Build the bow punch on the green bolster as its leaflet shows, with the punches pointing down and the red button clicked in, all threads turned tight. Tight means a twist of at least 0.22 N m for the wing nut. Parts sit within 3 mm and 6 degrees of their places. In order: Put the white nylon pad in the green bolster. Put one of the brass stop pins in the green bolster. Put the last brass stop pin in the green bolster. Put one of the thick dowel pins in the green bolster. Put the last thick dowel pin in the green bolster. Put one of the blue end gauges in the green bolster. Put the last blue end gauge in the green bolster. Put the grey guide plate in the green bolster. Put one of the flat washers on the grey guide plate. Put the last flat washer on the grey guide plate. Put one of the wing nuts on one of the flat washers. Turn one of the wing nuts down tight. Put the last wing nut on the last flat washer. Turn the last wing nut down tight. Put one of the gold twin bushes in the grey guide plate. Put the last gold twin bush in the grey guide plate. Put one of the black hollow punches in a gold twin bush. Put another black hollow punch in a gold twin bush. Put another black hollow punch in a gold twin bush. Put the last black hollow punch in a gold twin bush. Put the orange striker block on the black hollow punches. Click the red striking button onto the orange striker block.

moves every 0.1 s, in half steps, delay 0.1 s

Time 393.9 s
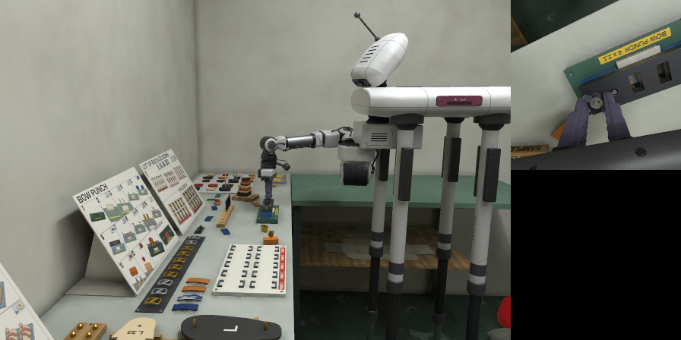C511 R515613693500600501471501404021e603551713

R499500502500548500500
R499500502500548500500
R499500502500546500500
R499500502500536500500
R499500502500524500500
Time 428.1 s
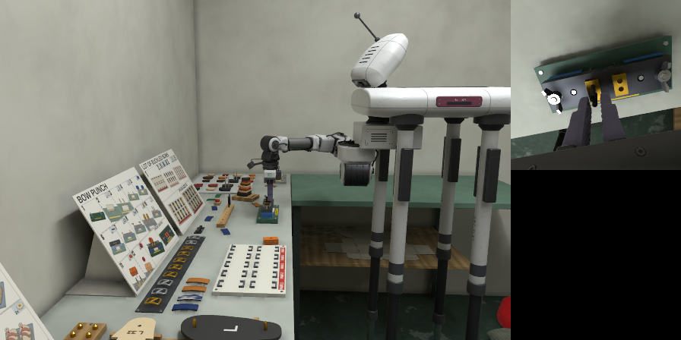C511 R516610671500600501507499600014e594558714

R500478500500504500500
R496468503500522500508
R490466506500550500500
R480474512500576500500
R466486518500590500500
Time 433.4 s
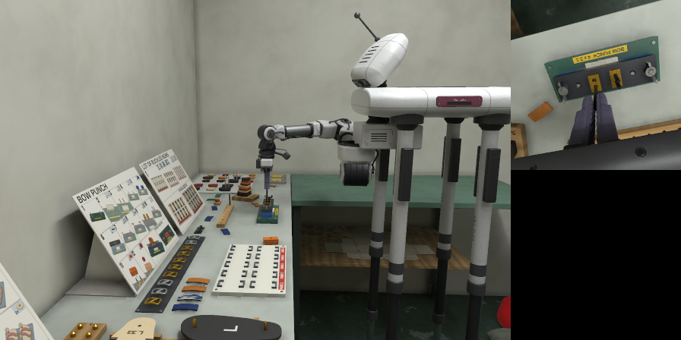C511 R513600679500600501493501400005e598542710

R500510500
R500512500
R500512500
R500512500
R500510500
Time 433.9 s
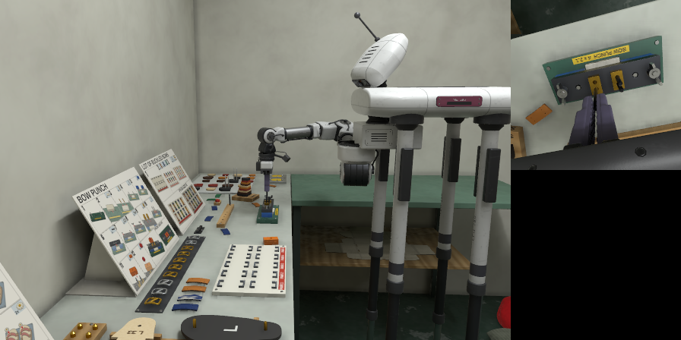C511 R513603680500600501493501400005e597543711

R500510500
R500510500
R500512500
R500512500
R500512500
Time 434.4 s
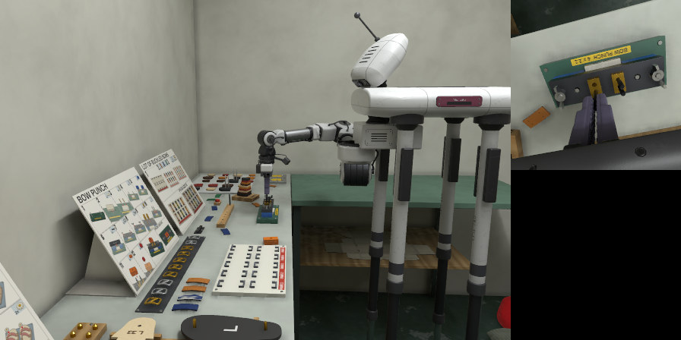C511 R513606680500600501493501400005e597544711

R500510500
R500510500
R500512500
R500512500
R500510500
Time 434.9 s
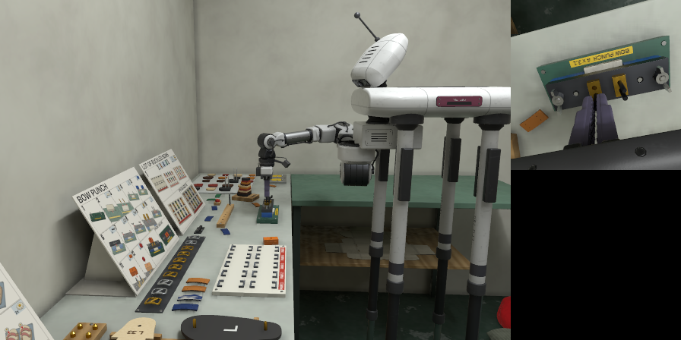C511 R513609680500600501493501400005e597546712

R500510500
R500508500
hold
R500504500
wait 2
R500500500
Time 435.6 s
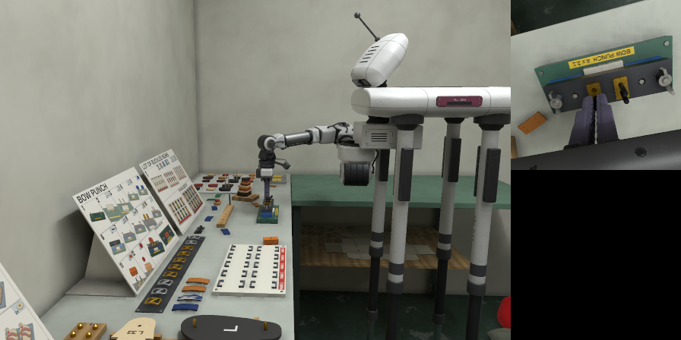C511 R513610680500600501493501400005e597546712

hold
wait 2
R500500500500500500510
R500500500500500500509
hold
hold
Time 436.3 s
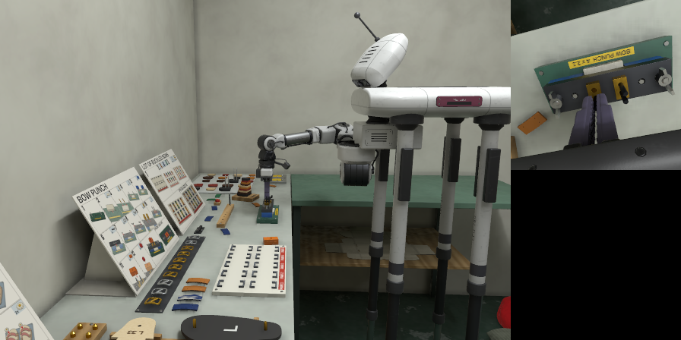C511 R513610680500600501493501400010e597546712

hold
hold
R500494500
R500480500
R493458505500500500508
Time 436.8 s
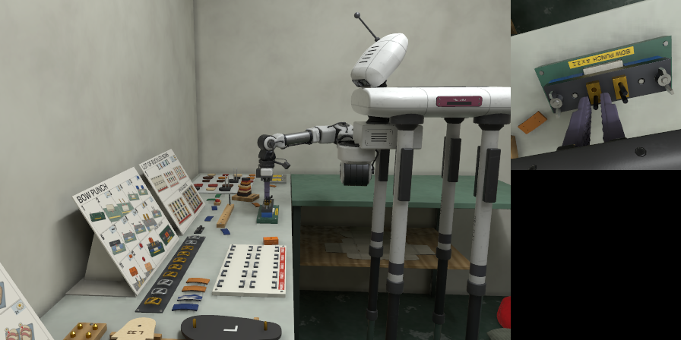C511 R513608680500600501493501400014e597545711

R473432517
R446430535499500497500
R411456555500500496500
R387486570500500496500
R377500576
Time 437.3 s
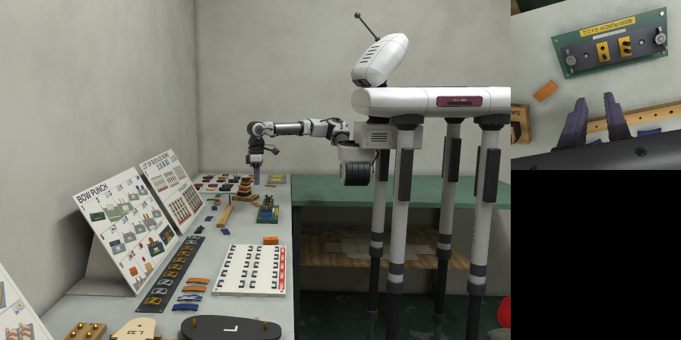C511 R496596690502600500493500400022e583541710

R383512574501500498500
R392534568501500498500
R416560553
R453580530
R486582510
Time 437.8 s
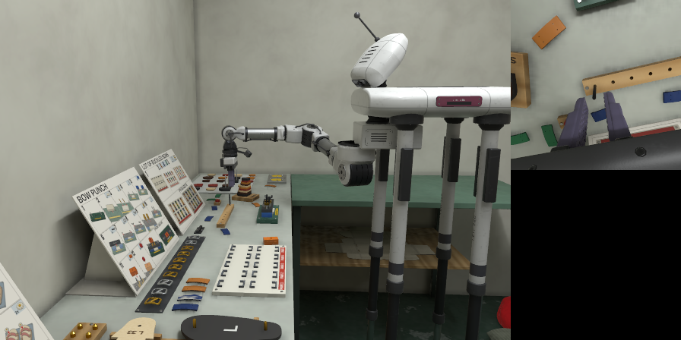C511 R473606704504600499493500400022e560550707

R499562502502498501500
R500536500502498501478
R500516500
hold
hold
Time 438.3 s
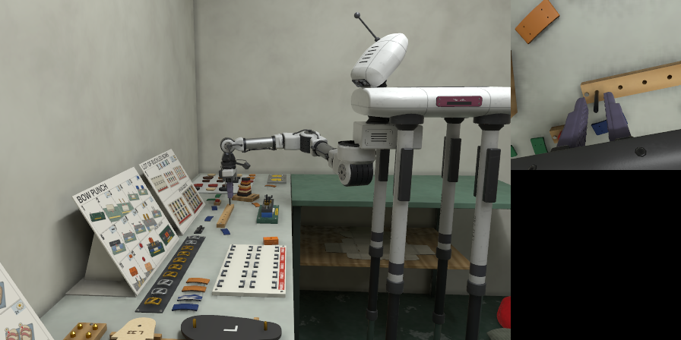C511 R472615704504600500494501400022e560554707

hold
hold
hold
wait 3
R500486500
R500468500
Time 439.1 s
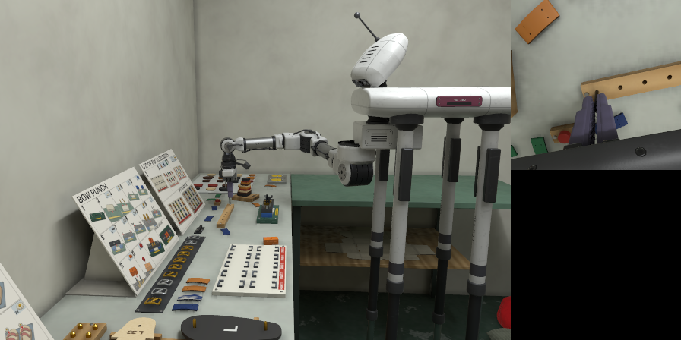C511 R473615704504600500494501400005e560554708

R507438499
R521420499
R558430496
R597458492
R622482491
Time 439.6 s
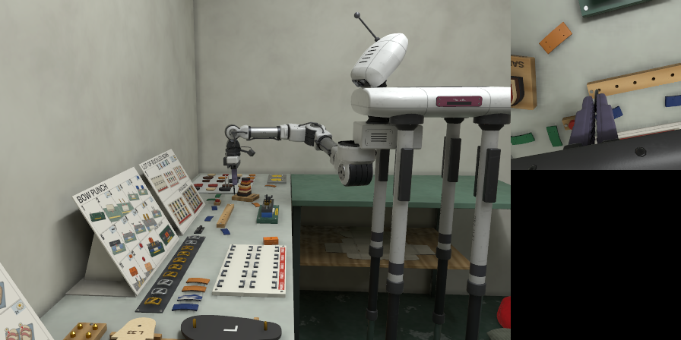C511 R483599704503600501494501400005e571545709

R626492487
R620496468
R607492445497502501500
R583484419498502504500e575492494
R557482403498500504500e547488493
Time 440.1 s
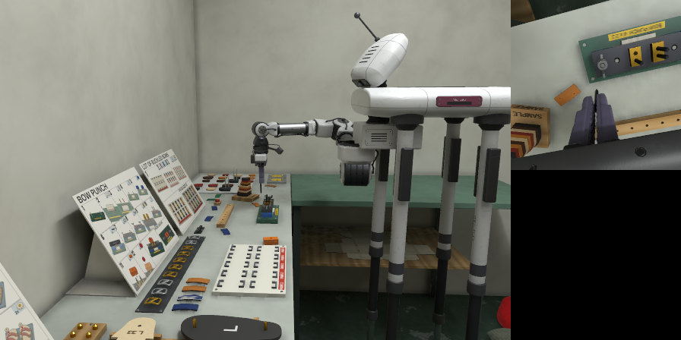C511 R510597696502600501493501400005e595541710

R535494412498500504500
R521508434
R510520464499500502500
R503522486
hold
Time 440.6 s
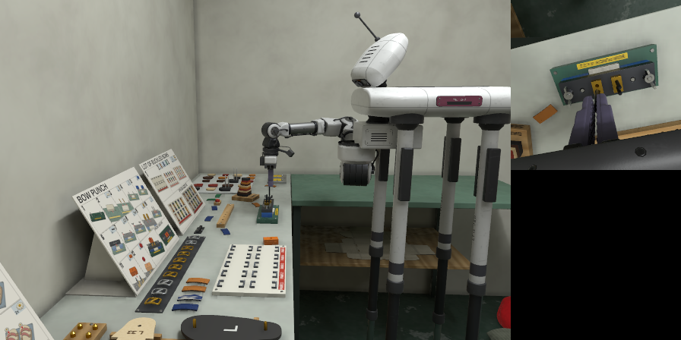C511 R517598679499600501493501400005e602540709

R500506500
hold
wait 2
R500500500
R500502500
R500508500
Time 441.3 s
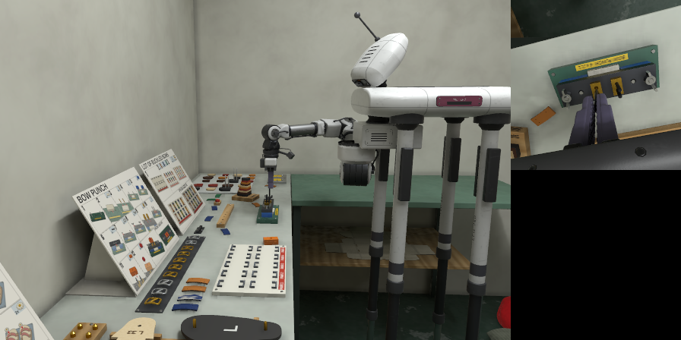C511 R517599679499600501493501400005e602540710

R500510500
R500512500
R500512500
R500512500
R500510500
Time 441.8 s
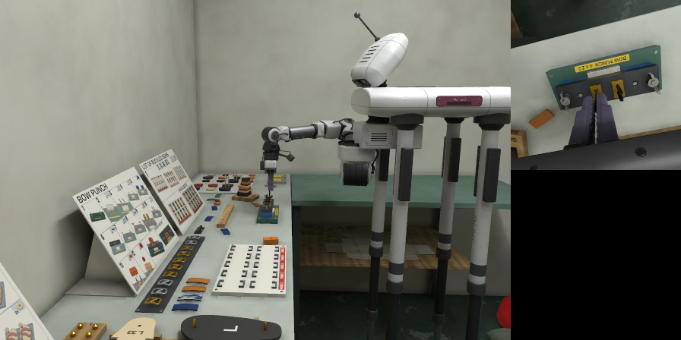C511 R517602679499600501493501400005e602541710

R500510500
R500510500
R500512500
R500512500
R500512500
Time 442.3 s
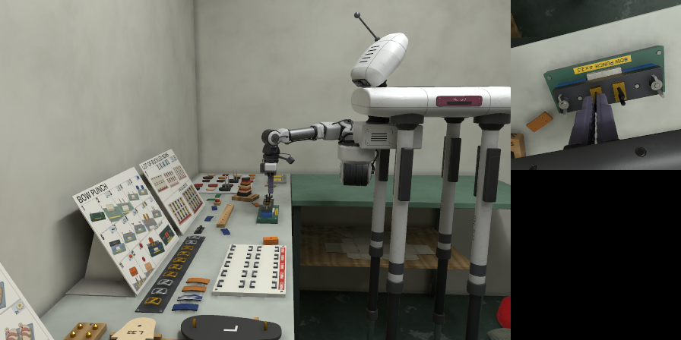C511 R517605679499600501493501400005e602543710

R500510500
R500510500
R500510500
R500510500
R500512500
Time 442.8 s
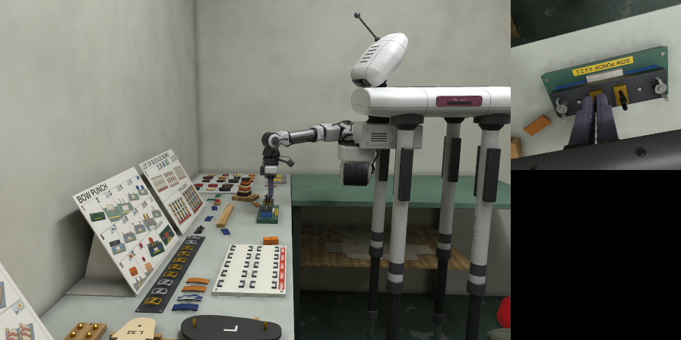C511 R517607679499600501493501400005e602544711

R500512500
R500510500
R500506500
hold
hold
R500500500
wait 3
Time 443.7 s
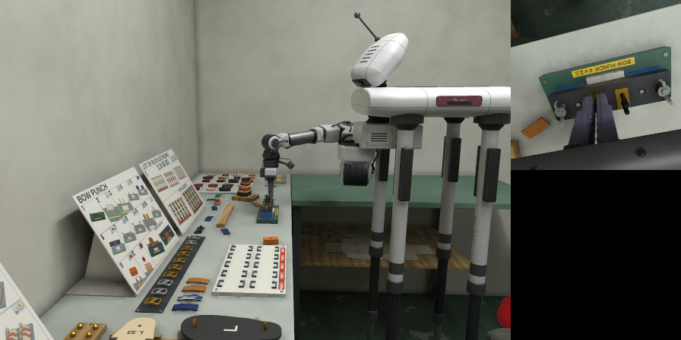C511 R517609679499600501493501400005e601545711

R500500500500500500510
R500500500500500500509
hold
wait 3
R500494500
R500480500500496500500
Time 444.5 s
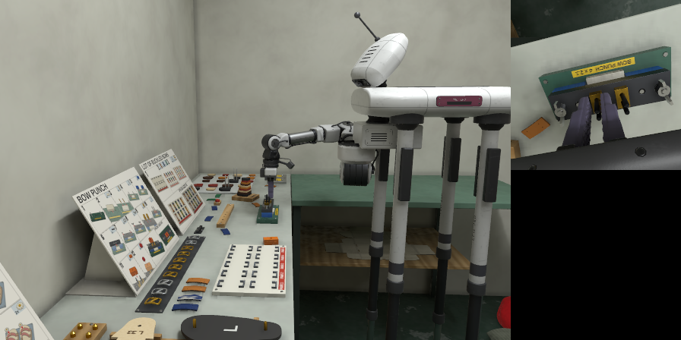C511 R517609679499600501493501400014e601545711

R498456495500484500540
R497424480500458500540
R495414450500436500540
R490442407500426500540
R485478373501426498540
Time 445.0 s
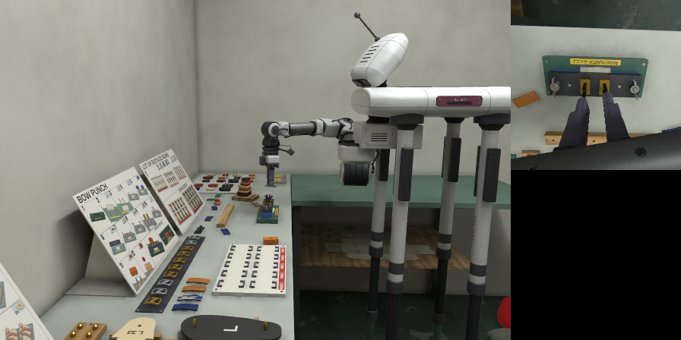C511 R516594672499600500526501403026e600541710

R482496357501428498533
R485500355498428499500
R488502354498428499500
R490502355498430499500
R496500356500430500500
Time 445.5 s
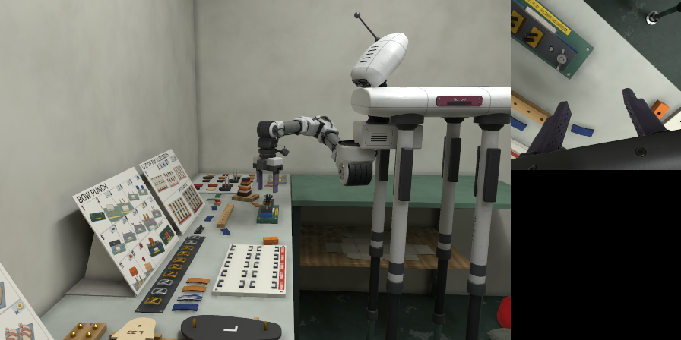C511 R512593632500600501583500444066e565538704

R502500357500430500500e357518441
R509500356498430499500e354530429
R511516366498434499500e371526419
R512550391500446500500
R508580423499462502500
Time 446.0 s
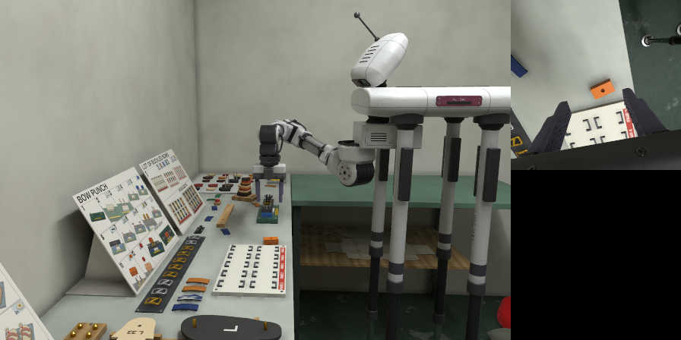C511 R514597598500600502600500499066e532542686

R504592462497482501500
R501584489
R499562502
R501536503
R499516502500500500500
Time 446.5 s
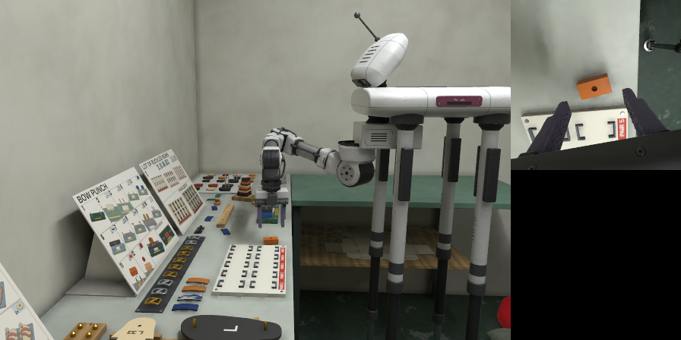C511 R515615593500600501600500507066e526550682

R499504502
hold
hold
R499512502500498500500
R499526502500496500500
R498542499500494500500
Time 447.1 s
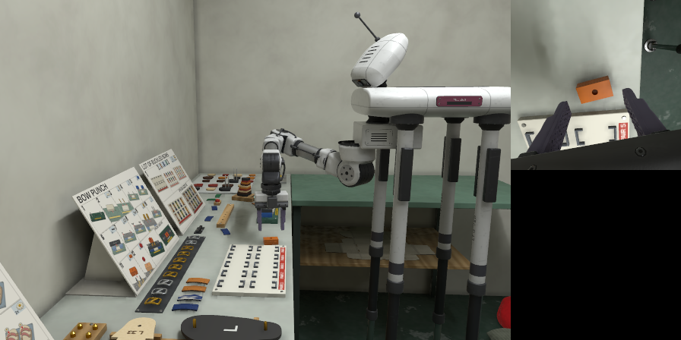C511 R514617593500600501600500508066e526550682

R498550499500494500500
R500542500
R500528500
R500514500
hold
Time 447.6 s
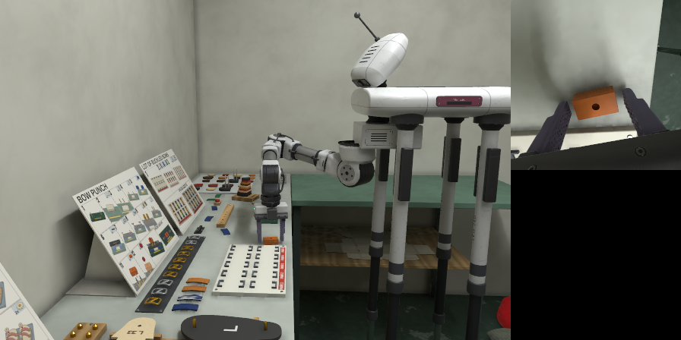C511 R514626593500600501599500511066e524555682

R500500500
R500498500499500502460
R500500500500500500460
R500500500500500500460
hold
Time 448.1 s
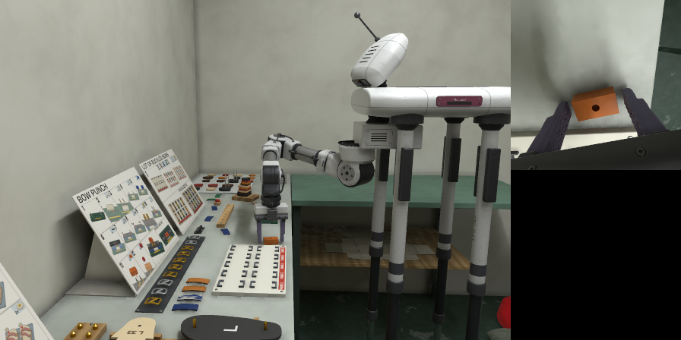C511 R514627593500600501599500511066e524555682

hold
hold
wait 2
R500500500500500500460
R500500500500500500460
R500500500500500500490
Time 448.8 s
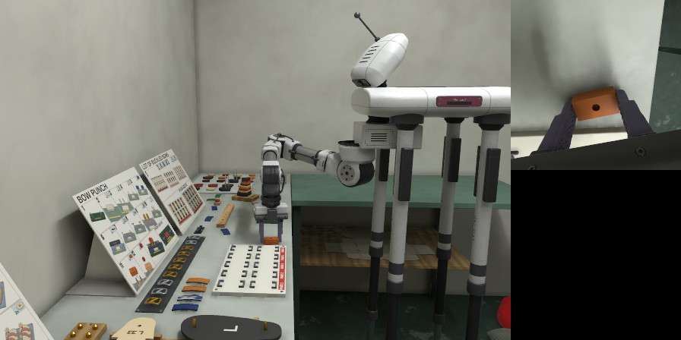C511 R514627593499600501599500511050e524555682

R500500500500500500490
R500500500500500500490
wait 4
R500484500500498500500
R499462502500492500500
R500426509500474500500
R500402525500454500500
R499414567500442500500
R499446610498440499500
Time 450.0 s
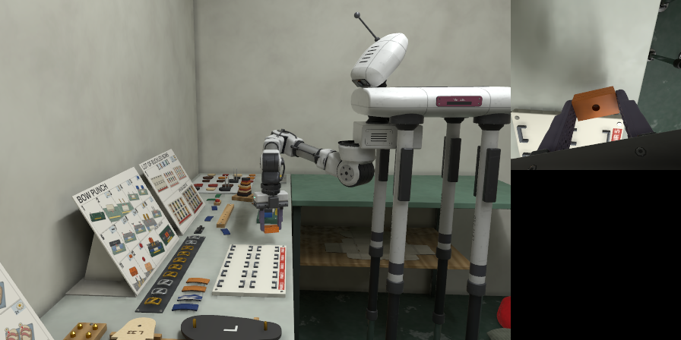C511 R514611597499600500594501534050e532549688

R500470635498440499500e615546600
R500478640500442500500
R499480641502442501500
R499480641502442501500e631512557
R500480642502442501500e633492542
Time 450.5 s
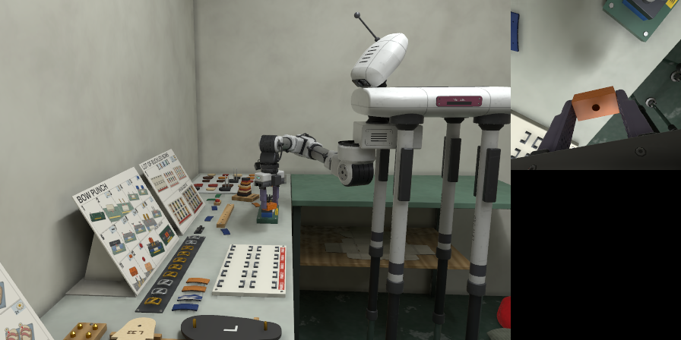C511 R514604627500600500568501573050e556559707

R500480642502442501500e627482528
R499482641502442501500e618478516
R497484636502444501500e597484508
R498494616502454501500e570506505
R500506590502464501500e547522504
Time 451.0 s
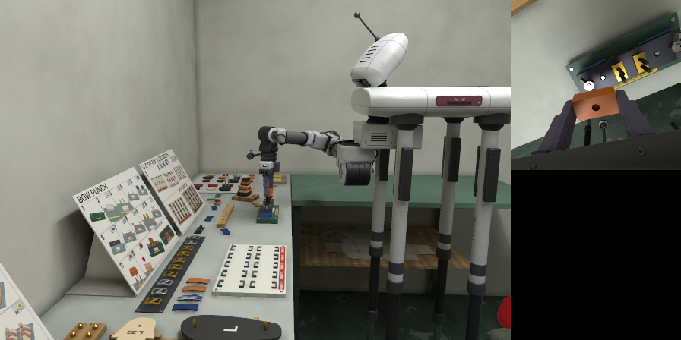C511 R514598666500600500519500598050e590557714

R500520552503480499500
R500524518
R499518502
hold
R500500500
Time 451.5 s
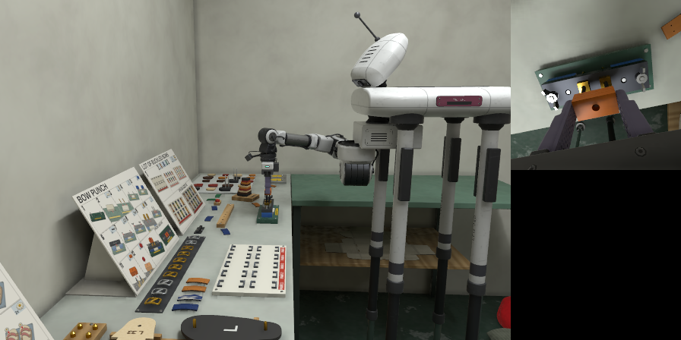C511 R514603675500600501507499600050e593561715

hold
hold
R498500499
R498502499
R498506499
R500508500
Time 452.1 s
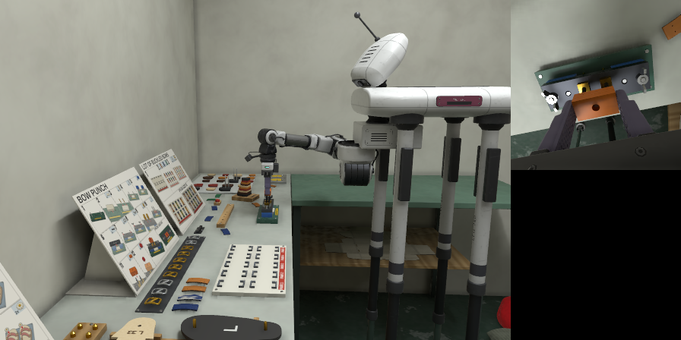C511 R513603675500600501507499600050e593561715

R500508500
R500508500
R500508500
R500508500
hold
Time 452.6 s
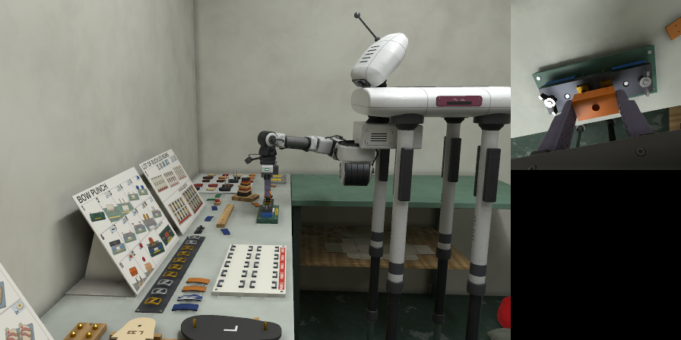C511 R513605675500600501507499600050e593562715

hold
R500500500
hold
hold
hold
R500500500500500500510
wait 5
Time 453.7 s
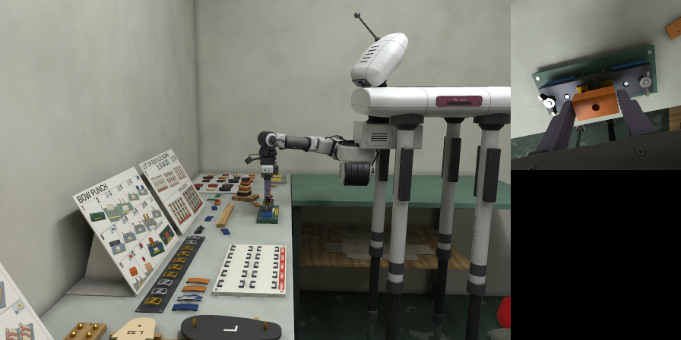C511 R513605675500600501507499600060e593562715

R500496500
R500484500500502500500
R495464506500514500478
R480440517500538500500e497430489
R459434535500560500500e488414485
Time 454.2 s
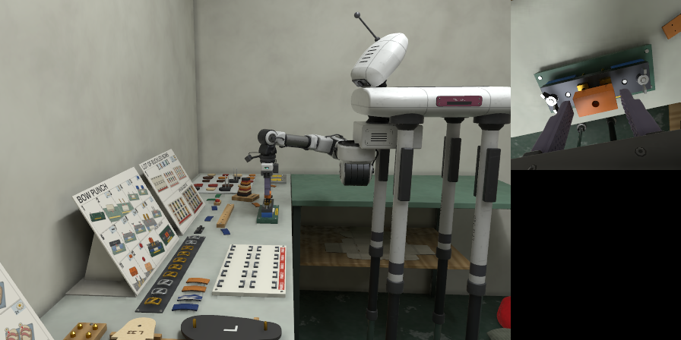C511 R513601676500600501514499599060e592556714

R431456559500570500500e463436485
R408486576497572501500e445468489
R399500585499570502500e429486490
R399500585500570500500
R399500585502570501500
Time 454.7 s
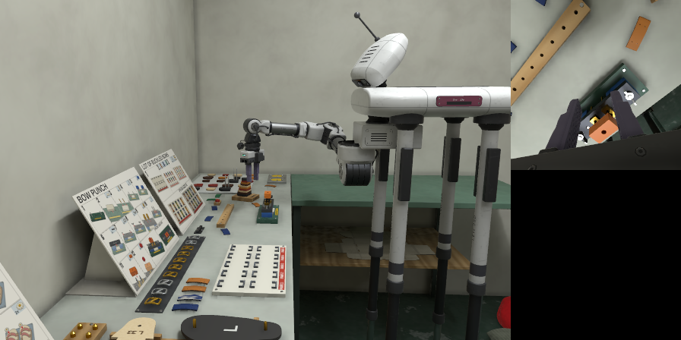C511 R493593693500600500569500573038e578546711

R398502587502568501500
R398504587502568501500
R399506585502568501500
R404510581504568502500
R415522573504564502500
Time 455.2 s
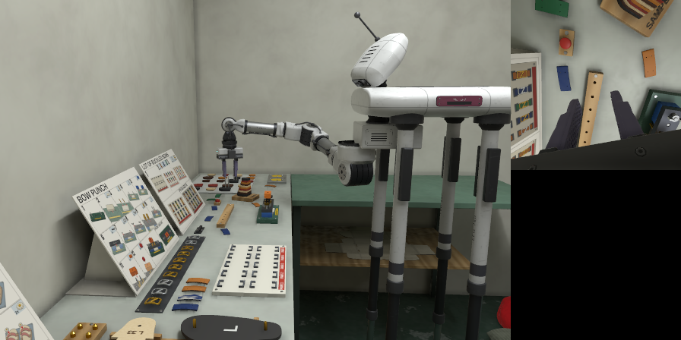C511 R469593712501600499597500526038e558547705

R439560552502542501500
R465594532502520501500
R485602515
R495584504
R500558500
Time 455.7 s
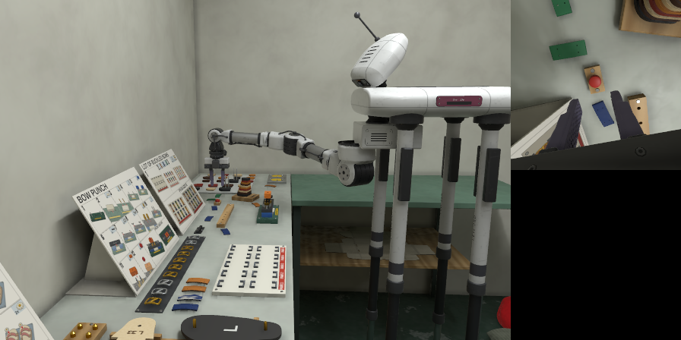C511 R456610724500600500600500493038e543558699

R501534498
R500516500
hold
R500500500
hold
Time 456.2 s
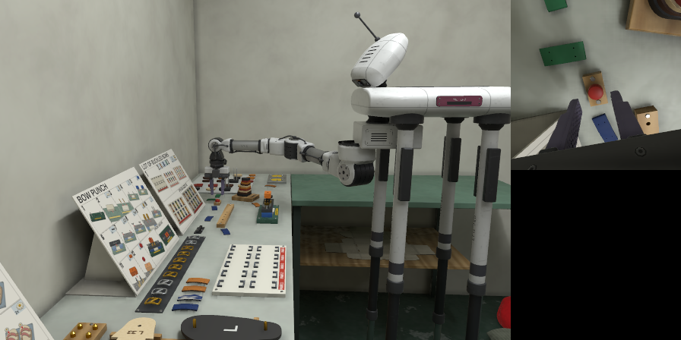C511 R456617724500600501600500494038e543560700

hold
R500504500
R500518500
R500534500500502500500
R499540502
R499534502
R500520500
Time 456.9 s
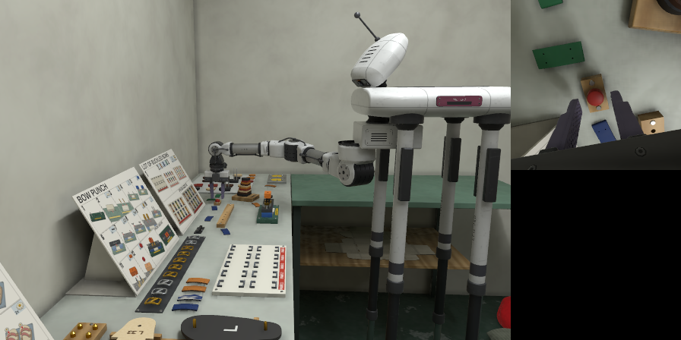C511 R456623724500600500600500493038e543564700

hold
hold
R502500501500500500462
hold
R500500500
hold
